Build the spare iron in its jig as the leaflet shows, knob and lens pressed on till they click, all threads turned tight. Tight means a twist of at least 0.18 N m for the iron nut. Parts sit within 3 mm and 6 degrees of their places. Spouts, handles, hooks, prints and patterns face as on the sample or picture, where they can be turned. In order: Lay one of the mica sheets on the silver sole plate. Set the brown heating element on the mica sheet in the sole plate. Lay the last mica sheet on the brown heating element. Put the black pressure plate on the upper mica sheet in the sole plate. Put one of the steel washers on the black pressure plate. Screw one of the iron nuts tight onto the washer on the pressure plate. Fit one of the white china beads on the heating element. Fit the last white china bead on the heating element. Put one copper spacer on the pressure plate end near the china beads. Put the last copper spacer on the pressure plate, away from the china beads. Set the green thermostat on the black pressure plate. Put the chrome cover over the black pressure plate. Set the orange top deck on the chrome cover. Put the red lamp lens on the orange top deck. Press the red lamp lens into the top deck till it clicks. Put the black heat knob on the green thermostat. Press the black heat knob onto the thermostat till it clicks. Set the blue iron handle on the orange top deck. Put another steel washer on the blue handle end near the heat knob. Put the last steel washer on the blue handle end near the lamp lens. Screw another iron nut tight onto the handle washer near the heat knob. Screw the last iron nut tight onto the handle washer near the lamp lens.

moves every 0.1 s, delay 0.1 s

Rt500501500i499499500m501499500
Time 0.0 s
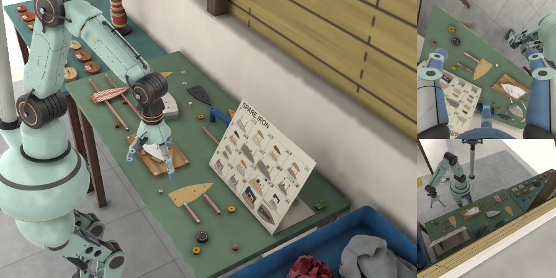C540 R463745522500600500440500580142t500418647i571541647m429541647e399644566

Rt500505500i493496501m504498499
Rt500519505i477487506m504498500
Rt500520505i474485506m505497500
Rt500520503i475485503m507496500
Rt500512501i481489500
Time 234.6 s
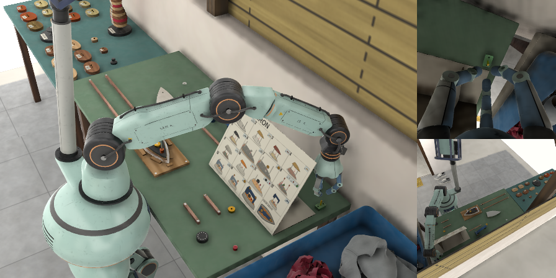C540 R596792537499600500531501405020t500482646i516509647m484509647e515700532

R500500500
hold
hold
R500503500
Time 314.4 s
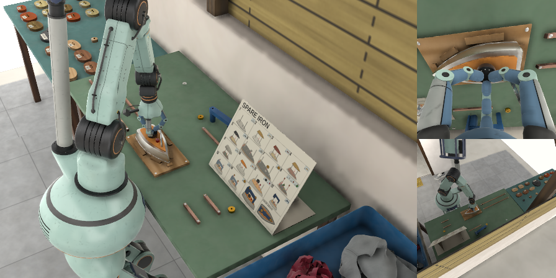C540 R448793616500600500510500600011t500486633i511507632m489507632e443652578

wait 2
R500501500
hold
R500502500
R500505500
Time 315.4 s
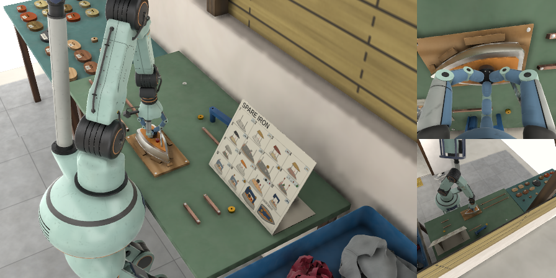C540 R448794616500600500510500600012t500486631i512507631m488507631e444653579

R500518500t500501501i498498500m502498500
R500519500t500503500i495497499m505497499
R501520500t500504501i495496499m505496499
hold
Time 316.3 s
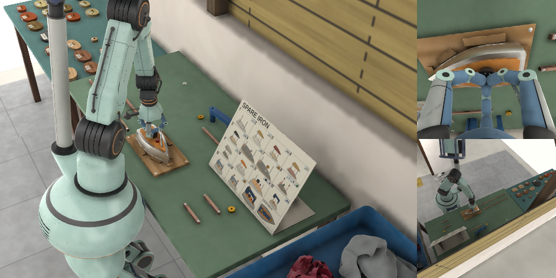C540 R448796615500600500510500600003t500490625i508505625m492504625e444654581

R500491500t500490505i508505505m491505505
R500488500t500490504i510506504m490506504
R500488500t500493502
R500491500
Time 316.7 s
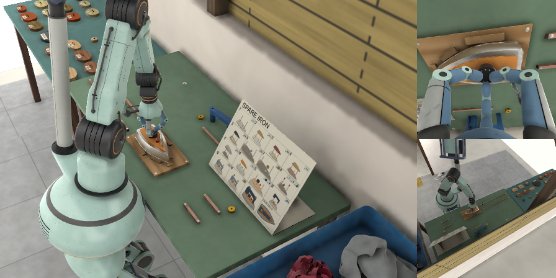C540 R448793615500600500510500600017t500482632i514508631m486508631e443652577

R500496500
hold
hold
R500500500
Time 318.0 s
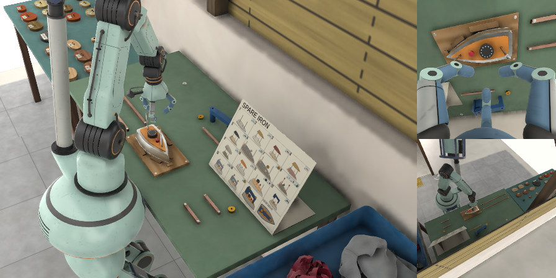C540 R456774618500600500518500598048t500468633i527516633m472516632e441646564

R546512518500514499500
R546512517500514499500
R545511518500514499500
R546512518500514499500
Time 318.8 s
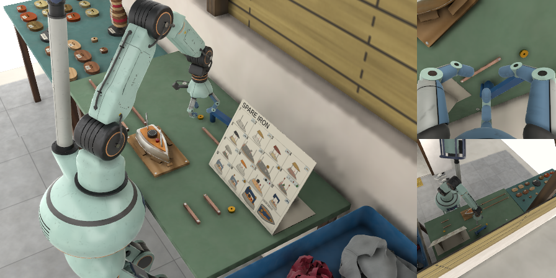C540 R496783634499600499557501582048t500468633i527516633m472516632e461662581

R543511517501513499500
R540510516501512499500
R530508512500509499500
R519505507500506500500
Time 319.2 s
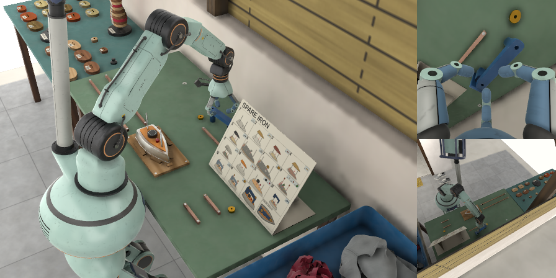C540 R515788642500600499572501569048t500468633i527516633m472516632e471674587

R509502503
hold
hold
hold
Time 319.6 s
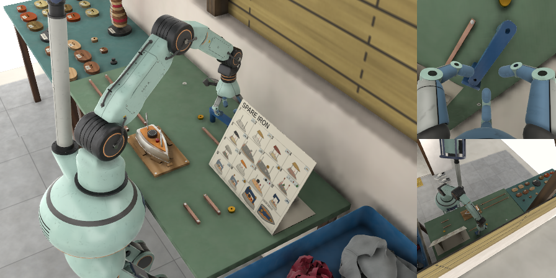C540 R520789644499600499576501565048t500468633i527516633m472516632e474678589

hold
R499505500500501499500
R499511500500502499500
R499514500
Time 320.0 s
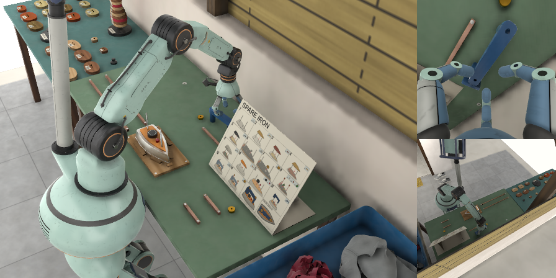C540 R520790644500600499576500565048t500468633i527516633m472516632e474678589

R499515499
R500515499
R500514499
R500512500
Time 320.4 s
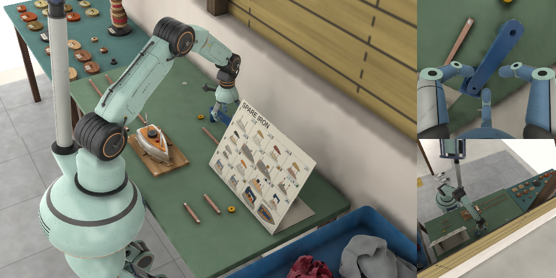C540 R519796643500600499577500564048t500468633i527516633m472516632e476681591

R500510500
R500506500
hold
hold
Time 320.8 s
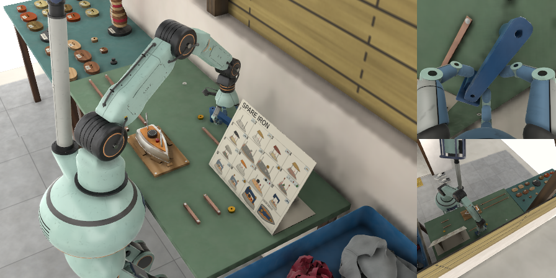C540 R519801643500600499577500564048t500468633i527516633m472516632e477683592

hold
Rt500505500i496498500m504498500
hold
Ri496498500m504498500
Rt500506500i496497500m504498500
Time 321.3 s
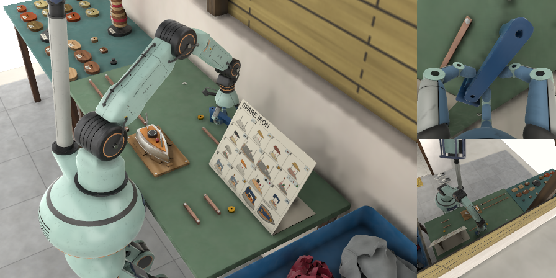C540 R519801643500600499577500564041t500472633i525514633m475514632e477683592

Rt500506500i496497500m504498500
Rt500501500i496497500m504498500
Rt500499499i498498500m499500500
Rt500501498i497498498m502498498
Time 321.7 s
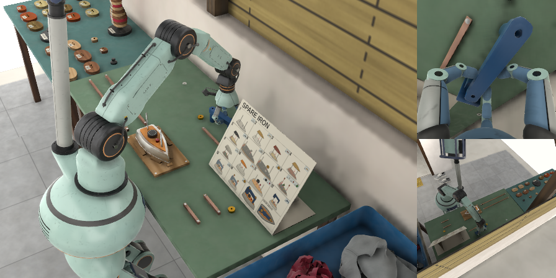C540 R519801643500600499577500564036t500474634i522513633m478514633e476683592

Rt500505497i496497497m504496497
Rt500507497i494496496m507495496
R500497500
R500492500i495495497
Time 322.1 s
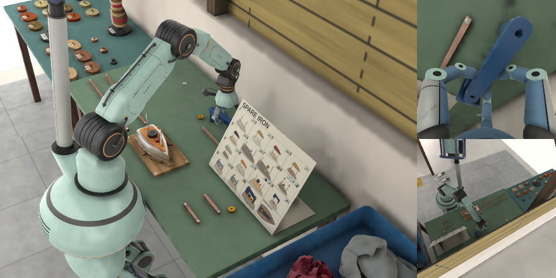C540 R519801643500600499577500564032t500474632i519513632m480513631e477683592

R500487500t500506497m503496498
R500485500m502495498
R500485500i497494498
R500486500
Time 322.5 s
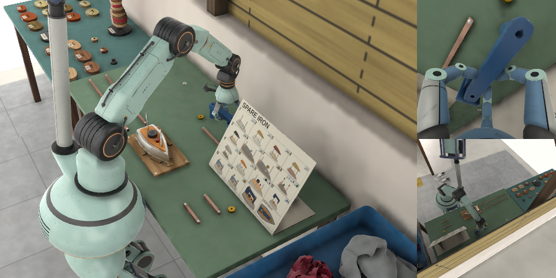C540 R519795643500600499577500564031t500474632i518513631m481512631e475681590

R500490500
R500496500
hold
hold
R498492500500498500500i498494497
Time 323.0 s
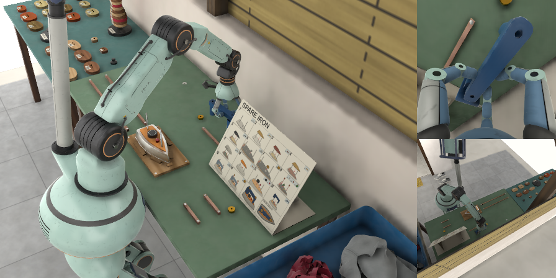C540 R519792643500600499577500564031t500474632i518512632m481512631e474679589

R495485499500495500500m501495499
R489480496500488500500
R483478493500481501500
R480480492500477501500i499493498
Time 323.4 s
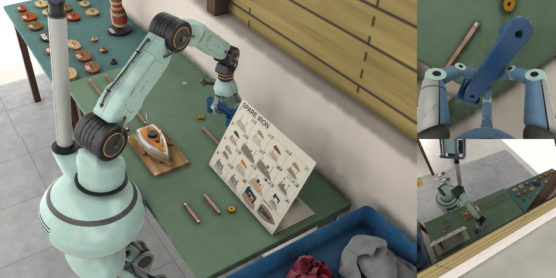C540 R517787643500600500571500570031t500474632i518512632m481512631e472674587

R480484492500476500500
R480487492500476500500
R480488492500477500500
R480489492500477500500
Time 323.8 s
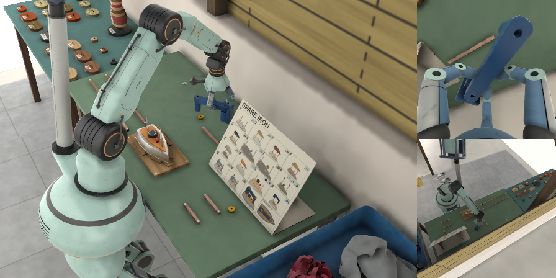C540 R508779639500600500542500591031t500474632i519512632m481512632e466666583

R480490492499477501500i499494498m500494498
R480491492499476501500
R480492492500476500500
R480491492500476500500i495496497m504497497
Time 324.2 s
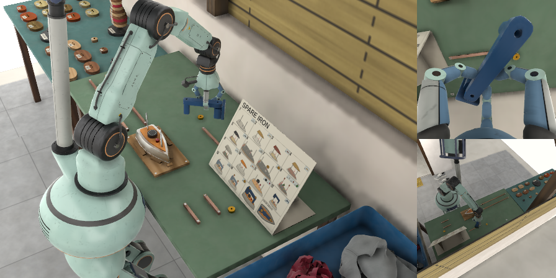C540 R499775636500600500507500600031t500473632i519512632m481512632e461660579

R480492492500477500500
R479492492500477500500
R480492492500476500500
R480492492500476501500
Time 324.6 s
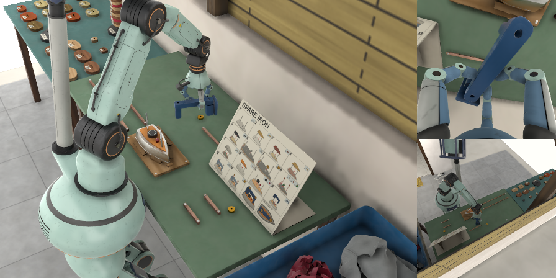C540 R490771632500600501472499596030t500474632i517512632m482512631e455654574

R480493492500477501500
R480493493500477500500
R480492493500476500500
R480492492500476500500
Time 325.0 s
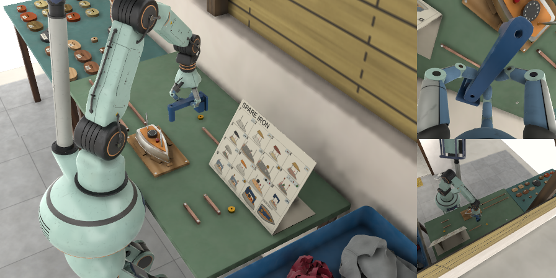C540 R482768629500600501439499579030t500474632i517512631m482512631e450650569

R480493492500477500500
R479493492500477500500
R479493492500477500500i498495497m502495498
R480492492500476500500
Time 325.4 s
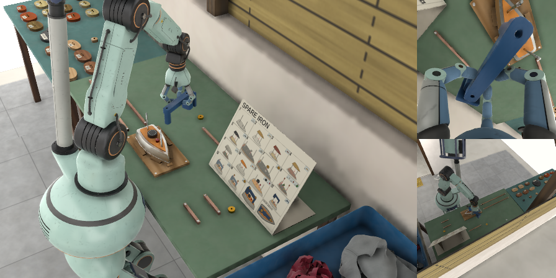C540 R473765625500600501415499553030t500474632i517512631m482512631e445647564

R480492492500476500500
R480494492500477500500
R480494492500477500500
R480494492500476500500
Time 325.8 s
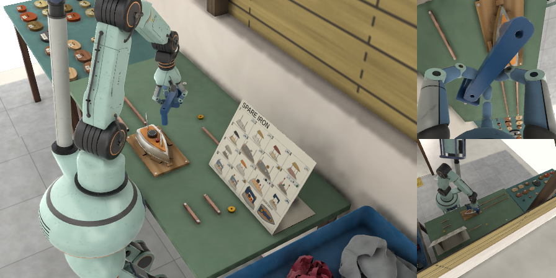C540 R464762622500600501402499519030t500474632i517512631m482512631e441644558

R480495492500476500500
R480496492500476500500
R480497492500477500500
R480499492500477500500
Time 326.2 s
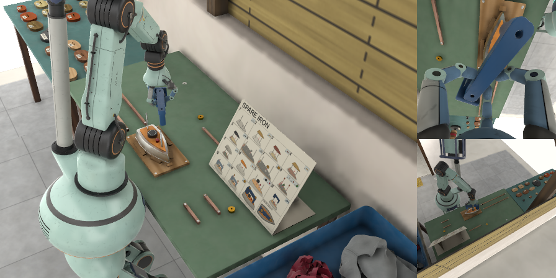C540 R455760618500600501402500482030t500474632i517512631m482512631e437642553

R480502492500478500500
R485506495500483500500
R491510497500489500500
R496507498500495501500
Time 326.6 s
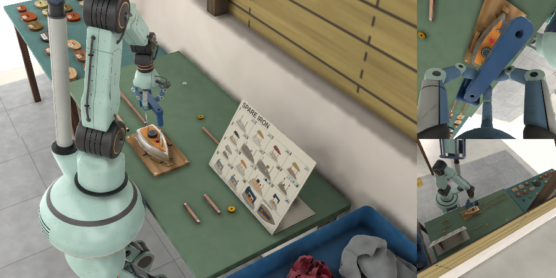C540 R446762615500600501413501451030t500474632i517512631m482512631e435641551

hold
Ri499494498
hold
R500501501
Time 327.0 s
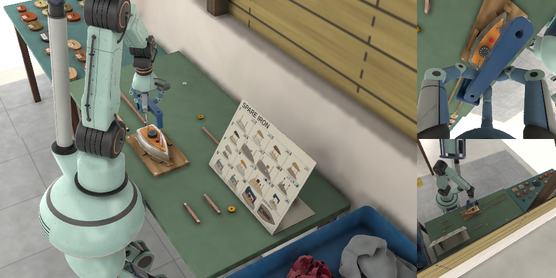C540 R446763614499600501414500449030t500474632i517512631m482512631e435641551

R501504501501500499500
R501507500501499499500
R500505500
Rt500507497m501495499
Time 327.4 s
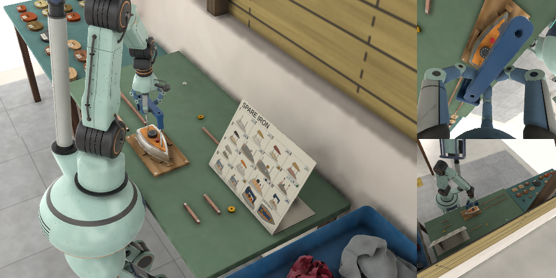C540 R446765615500600502415501448030t500474632i517512631m483512631e436641553

hold
hold
R500501499
hold
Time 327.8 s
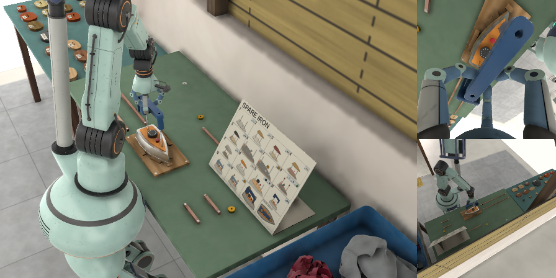C540 R446765615500600502415501448030t500474632i517512631m482512631e436641553

R500502500
R500503500
R500505500
R500505500
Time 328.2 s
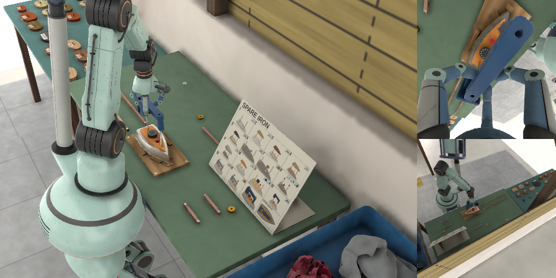C540 R446766615500600502415501448030t500474632i518512631m482512631e436642553

R500504500
hold
hold
hold
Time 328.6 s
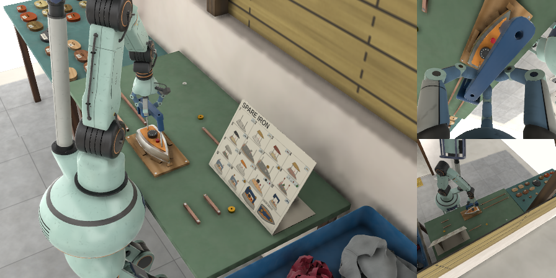C540 R446768615500600502415501448030t500474632i517512631m482512632e436642555

R501504499i500494499m501494498
R501509499
R500518499
R501526498
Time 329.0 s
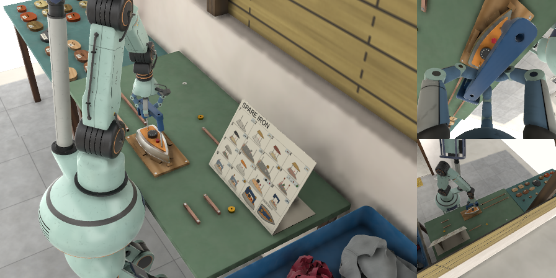C540 R446770615500600502415501448029t500474632i516511630m482512631e437642556

R501528499
R500526500i497497498m503496498
R500521501
R500515501
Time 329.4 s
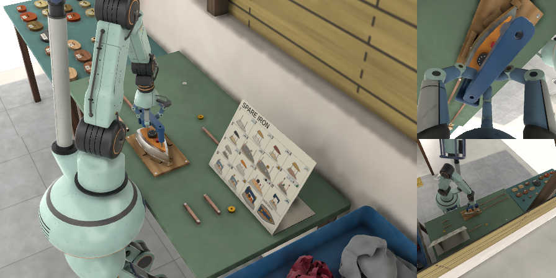C540 R446782615500600502415501448029t500474632i517512631m483512631e439646565

R500511500
R499508500
hold
hold
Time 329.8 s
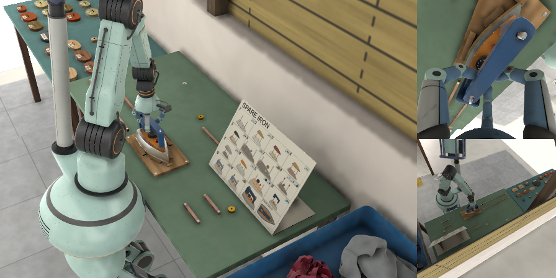C540 R446786615500600502415501448029t500474632i517512631m483512631e441648570

R500500500
hold
Rt500504498i498496498m502497498
Rt500501499i499499499m501499499
Rt500499500i501501500m499500500
Rt500497500i503502500m497502500
Rt500496500i504502500m496502500
Rm496502500
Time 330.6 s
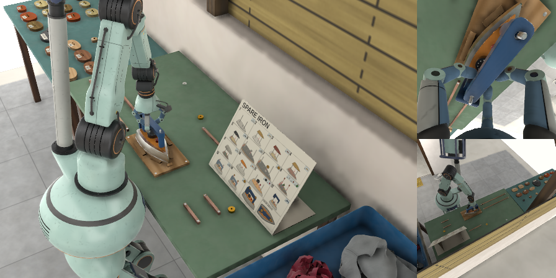C540 R446786615500600502415501448032t500472632i517513631m482513631e441648570

Rt500499500i504501501m496501501
Rt500501500i504500501m496500501
Ri504500501m497500501
hold
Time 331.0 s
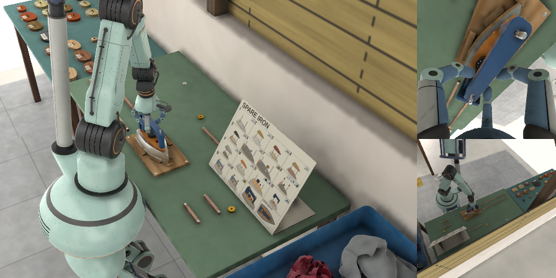C540 R446786615500600502415501448039t500470632i522515632m478515632e441648570

hold
R500493500t500499500i502501500m497501500
R501486501i502501500
R504480501500503500500
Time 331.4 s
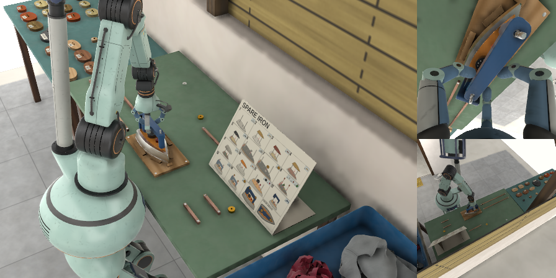C540 R446785615500600502415501448041t500471632i524515632m476515632e441648569

R511478503500507500500
R526483508500517499500
R540492513501526499500
R547498515501530499500
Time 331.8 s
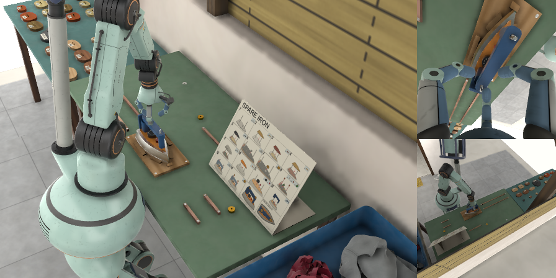C540 R452776616501600503409502460045t500470632i526515632m473516632e440645563

R547500515501531499500
R547500515502531499500
R546500514502530499500
R548500514502531499500
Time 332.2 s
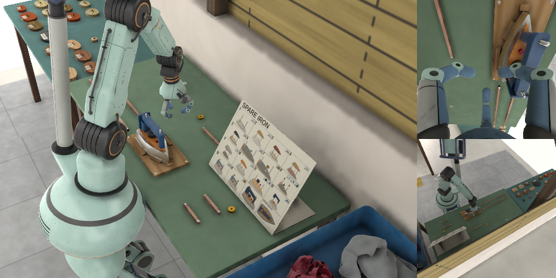C540 R475776624503600504401502511045t500470632i526516632m473516632e449650569

R547501515502531499500
R546501514503531499500
R545501513503530499500
R545502511503530499500
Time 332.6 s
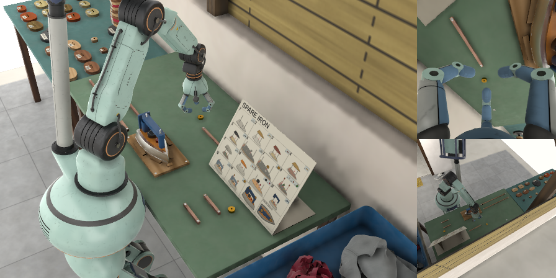C540 R493776629505600505413502550045t500470632i526516632m473516632e456654573

R545504509503531499500
R544506506503530499500
R543507504504530499500
R541509501504530499500
